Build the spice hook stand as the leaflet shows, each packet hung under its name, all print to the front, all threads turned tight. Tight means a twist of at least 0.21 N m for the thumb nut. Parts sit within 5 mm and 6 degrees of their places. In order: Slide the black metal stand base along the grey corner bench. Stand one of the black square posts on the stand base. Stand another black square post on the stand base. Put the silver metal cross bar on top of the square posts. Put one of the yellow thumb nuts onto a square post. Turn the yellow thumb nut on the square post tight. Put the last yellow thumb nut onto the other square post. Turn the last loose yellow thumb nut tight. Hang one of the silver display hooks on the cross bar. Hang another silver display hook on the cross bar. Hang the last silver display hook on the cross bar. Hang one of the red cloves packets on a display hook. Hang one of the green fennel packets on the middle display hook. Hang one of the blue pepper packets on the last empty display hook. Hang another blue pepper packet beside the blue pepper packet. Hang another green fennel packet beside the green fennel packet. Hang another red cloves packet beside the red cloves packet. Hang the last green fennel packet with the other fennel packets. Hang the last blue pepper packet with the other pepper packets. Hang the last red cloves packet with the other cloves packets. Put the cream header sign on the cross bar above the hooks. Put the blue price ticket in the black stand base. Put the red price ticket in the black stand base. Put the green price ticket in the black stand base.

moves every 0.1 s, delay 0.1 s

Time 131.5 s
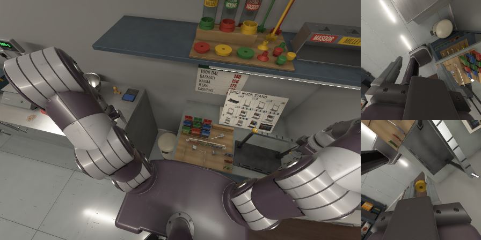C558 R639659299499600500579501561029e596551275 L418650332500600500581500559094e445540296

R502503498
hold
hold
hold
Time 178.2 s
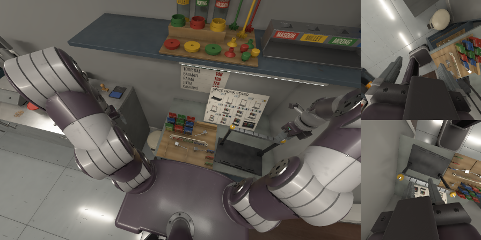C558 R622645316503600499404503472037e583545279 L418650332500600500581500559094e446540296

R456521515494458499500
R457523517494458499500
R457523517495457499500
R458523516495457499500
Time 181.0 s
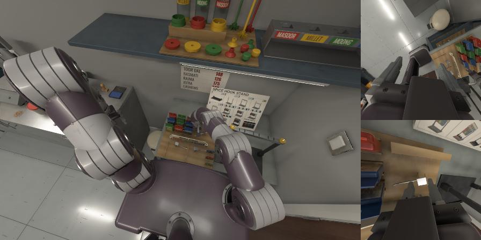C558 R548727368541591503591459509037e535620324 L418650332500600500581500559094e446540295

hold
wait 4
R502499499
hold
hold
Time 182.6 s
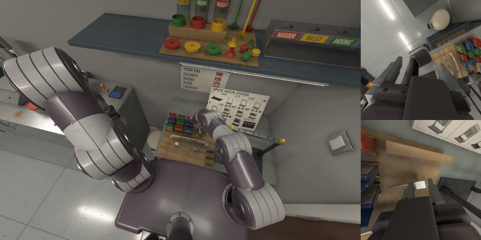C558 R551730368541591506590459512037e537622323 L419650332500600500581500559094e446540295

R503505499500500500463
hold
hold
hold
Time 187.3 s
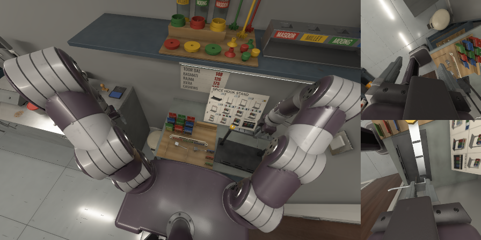C558 R614671335500600500532500595026e590558301 L418650332500600500581500559094e445540295

R500500500
R501501502
R501501504501500500500
R501501504
R502502503
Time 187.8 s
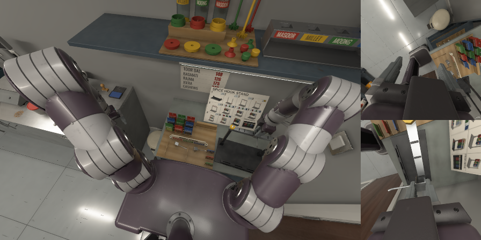C558 R614672336500600500533500595026e591559301 L418650332500600500581500559094e445540295

R501503501
R500504500
R500505499
R500505499
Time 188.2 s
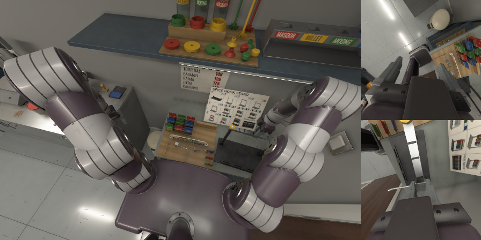C558 R615673337500600501533499595026e591560302 L418650332500600500581500559094e445540295

R500505498
R499504498
R499504497
R499505498
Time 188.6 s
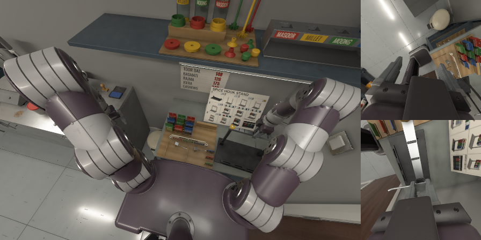C558 R615676337500600501532499595026e592562303 L418650332500600500581500559094e445540295

R500505498
R500505499
R500504499
R500502499
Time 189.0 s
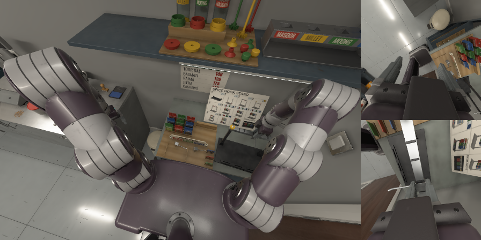C558 R615678337500600501533499595026e592564304 L418650332500600500581500559094e445540295

hold
hold
R500501498500500501512
hold
R500500499
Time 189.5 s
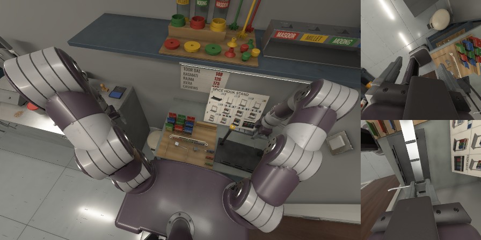C558 R615679337500600501532499595033e593564304 L418650332500600500581500559094e446540295

hold
hold
hold
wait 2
R500495499
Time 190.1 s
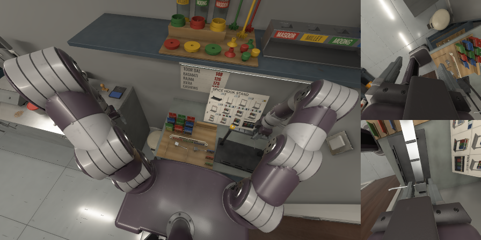C558 R615679337499600501532499595038e593564304 L418650332500600500581500559094e445540295

R500485499
R493478497501497499500
R478478494505492496500
R462485491508486494500
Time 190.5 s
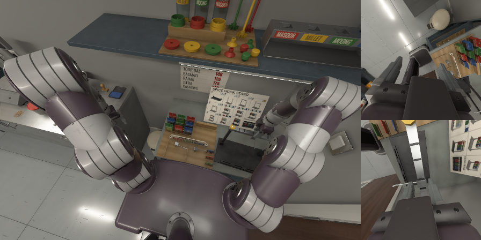C558 R612673336501600503529497596038e590560302 L418650332500600500581500559094e445540295

R449497489510481493500
R449505490510481494500
R464505493507486496500
R477504495505490498500
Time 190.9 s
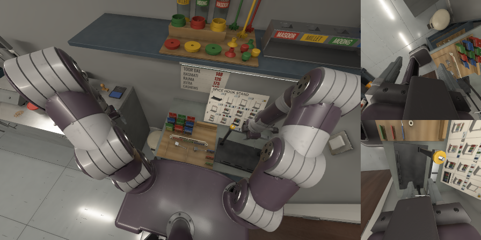C558 R593672332508598518503482598038e579551299 L418650332500600500581500559094e446540296

R481504496504492499500
R481504496504492499500
R480503495503492499500
R480503495503492498500
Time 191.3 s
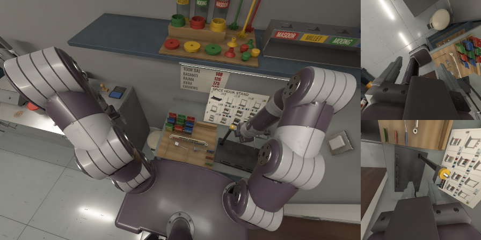C558 R584674331508597525490476597038e574551300 L418650332500600500581500559094e445540295

R482503497503492498500
R484504497503492499500
R485504497503493500500
R485504497502493500500
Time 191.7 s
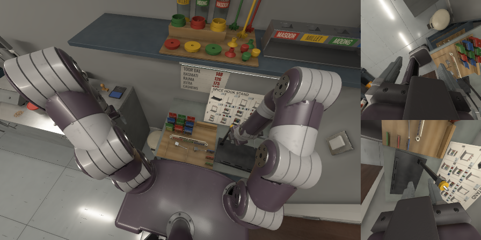C558 R577676330508595530478473594038e570552302 L418650332500600500581500559094e446540296

R486504497502493499500
R486504497502493498500
R487504497502493498500
R476507497503488499500
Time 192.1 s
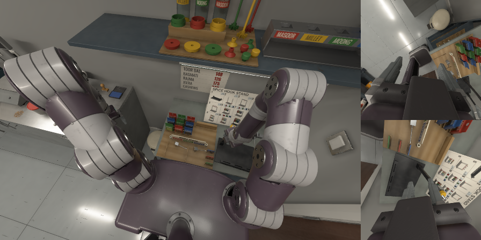C558 R570678329507594533468471590038e566554304 L418650332500600500581500559094e446540296

R457514499505479499500
R446522500505474499500
R443527503503473499500
R444529506501474500500
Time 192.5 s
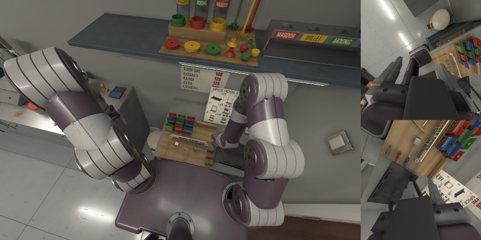C558 R551685329498592539441467574038e554562310 L418650332500600500581500559094e446540296

R445531508500475503500
R448534509498477505500
R450535512496480506500
R451536513495482507500
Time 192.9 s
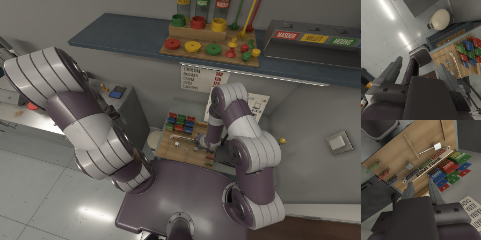C558 R528700334481592534420466549038e539576317 L418650332500600500581500559094e446540295

R452536513494482507500
R453535513494484508500
R456535512494486508500
R465532509495489506500
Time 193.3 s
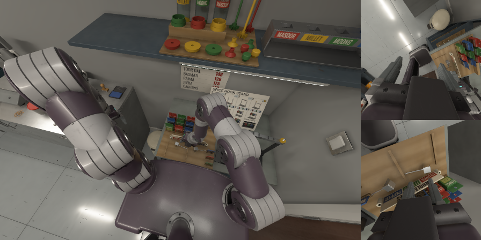C558 R506716340465592519414461532038e530592321 L418650332500600500581500559094e446540295

R478526505497494503500
R489517503499498502500e503526483 Le499499501
R497508501
R501502499
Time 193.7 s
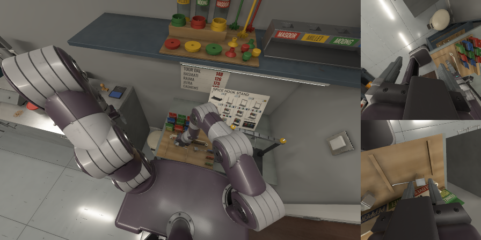C558 R497726342460591511413458526038e527605321 L419650332500600500581500559094e446539295

hold
hold
hold
hold
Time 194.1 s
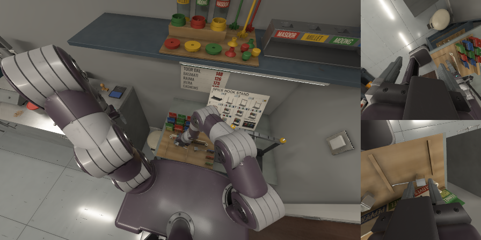C558 R497726343460591512413458526038e528607318 L419650332500600500581500559094e446539296

hold
R502499498
hold
hold
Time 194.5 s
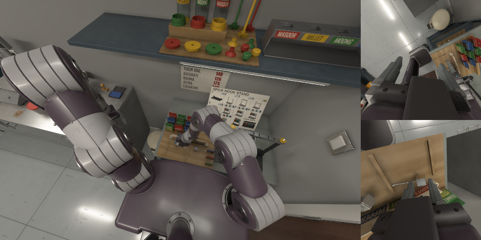C558 R498726342460591512413458526038e528607318 L419650332500600500581500559094e446539295

hold
R499504500500501500500
R497509501
R496510501501501500500
R497509500
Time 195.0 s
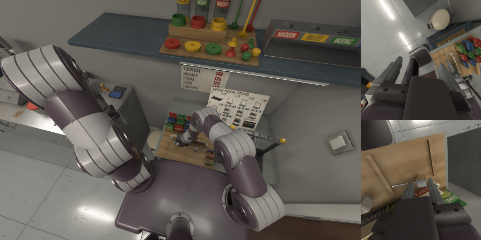C558 R497728343460591512413458527038e527609318 L419650332500600500581500559094e446539296

R498506500
R499504500500500500462
R499501500
R500500499
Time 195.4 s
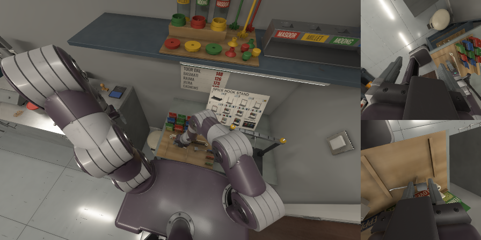C558 R495732343460591513413458527031e526613318 L419650332500600500581500559094e446539295

hold
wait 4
R501498498
R501489498
R502477499500501500500
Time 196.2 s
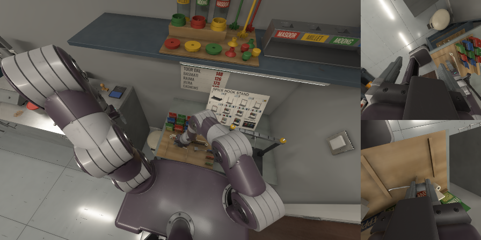C558 R495732343460591513413458527026e526613318 L419650332500600500581500559094e446539296

R510463498502504498500
R521454495504507497500
R535455492505512495500
R548461490506518493500
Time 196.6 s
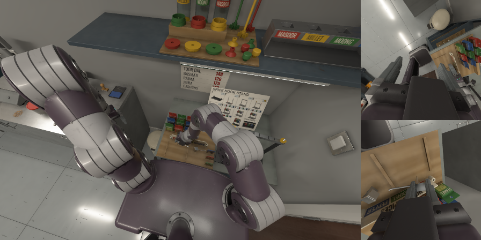C558 R500717342463591518414459531026e529598314 L419650332500600500581500559094e446539295

R554464488507521493500
R555465487506522494500
R554466487503523495500e524467471 Le500499500
R554466487501524497500
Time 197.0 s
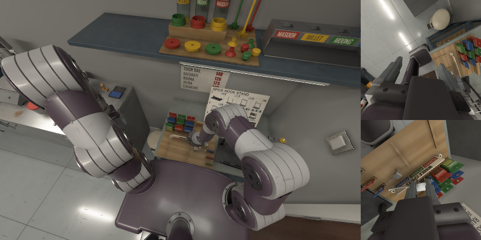C558 R521701338479591535423462551026e539581300 L419650332500600500581500559094e446539296

R554466487498526499500
R554466486496527501500
R554466485494529502500e525465483 Le500501500
R555466486492530502500
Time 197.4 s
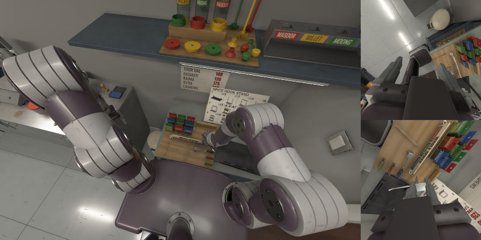C558 R544686332494592538447464577026e550567290 L418650332500600500581500559094e446539296

R557469492489531503500
R559473499487532504500
R561479510487530505500e530487515 Le500501500
R562485518486528504500
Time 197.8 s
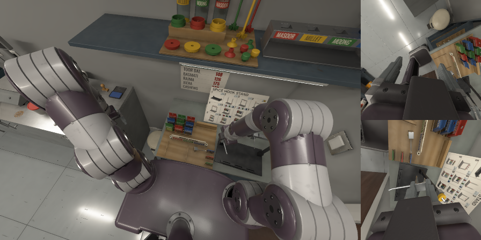C558 R567673330503597525489476596026e560555285 L418650332500600500581500559094e446540296

R557489523486525504500
R550493524488521504500
R534502519492514502500
R518511512496507500500
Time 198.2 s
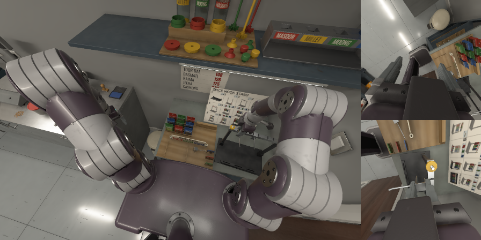C558 R590669338500600504527496596026e573558295 L418651332500600500581500559094e445540295

R507509505499502500500
hold
hold
hold
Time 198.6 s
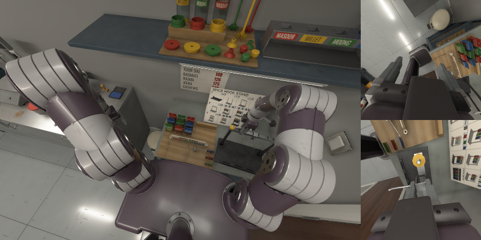C558 R595672341499600500532500595026e577563299 L418651332500600500581500559094e445540295

R501500500
hold
hold
hold
